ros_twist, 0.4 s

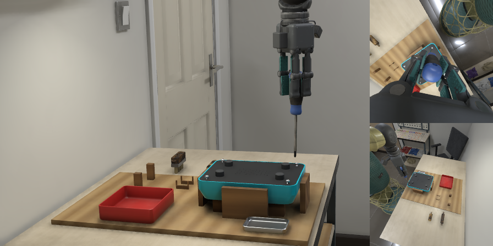R 500 -27 1125, 0 0 -100, -58 81 0, 31. Base. Camera 394 1362 1339, 25 -95 -20, -97 -25 -4

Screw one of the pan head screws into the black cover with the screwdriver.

twist: {linear: {x: -0.002, y: -0.001, z: 0.004}, angular: {x: 0.00, y: -0.02, z: 2.14}}
gripper: {position: 0.000}
cmd_vel: {linear: {x: 0.000, y: 0.000}, angular: {z: 0.000}}
